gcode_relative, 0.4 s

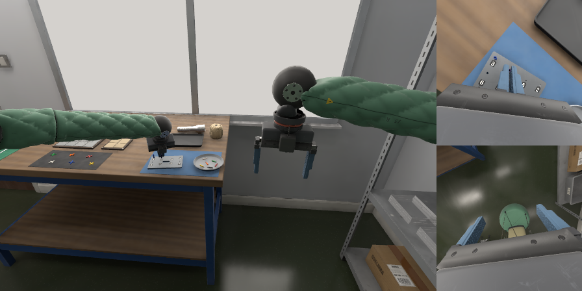R 640 -49 230, 0 0 -100, 0 -100 0, 110. L 969 445 32, 42 28 -87, 55 -83 0, 4. Camera 154 20 551, 87 17 -47, 19 -98 0

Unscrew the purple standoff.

T1 G91 G1 X0.0 Y0.1 Z0.0
T2 G91 G1 X2.9 Y-1.3 Z1.0 A0.0 B-0.3 C48.1 S0.2
